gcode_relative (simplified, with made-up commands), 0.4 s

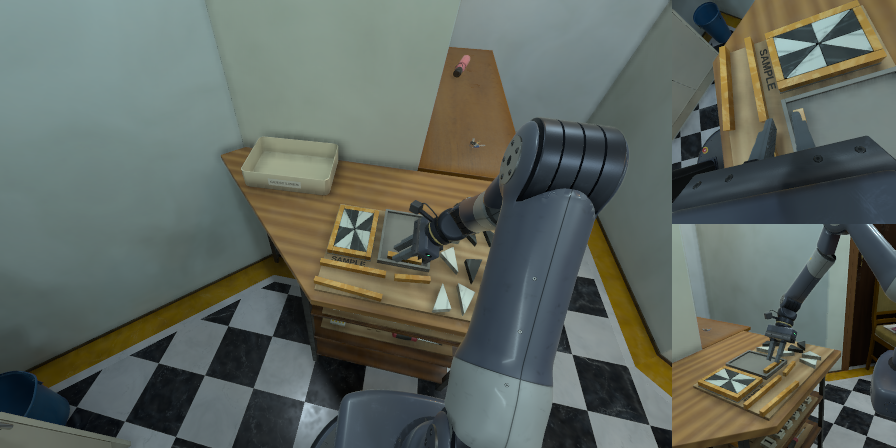R 521 78 77, 4 58 -81, 100 -6 1, 25. Base. Camera 18 166 750, 65 11 -76, 16 -99 0

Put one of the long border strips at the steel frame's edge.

G91 G1 X-22.8 Y80.1 Z0.9 A1.4 B-0.2 C0.0 S25.4
